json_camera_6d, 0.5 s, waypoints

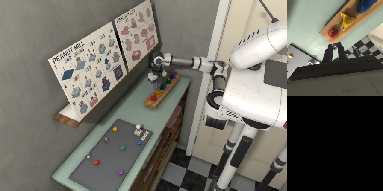R 83 -46 1417, -2 77 64, 86 -31 40, 17. Base. Camera 1015, 1 -77 -64
{"arm": {"position": [0.083, -0.046, 1.417], "rotation": [-0.509, -0.554, 0.659, 0.861, -0.311, 0.403], "gripper": 0.017}, "base": [0.000, 0.000, 0.000]}

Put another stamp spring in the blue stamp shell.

{"arm": {"position": [0.133, -0.112, 1.505], "rotation": [-0.508, -0.556, 0.658, 0.861, -0.322, 0.393], "gripper": 0.000}, "base": [0.000, 0.000, 0.000]}
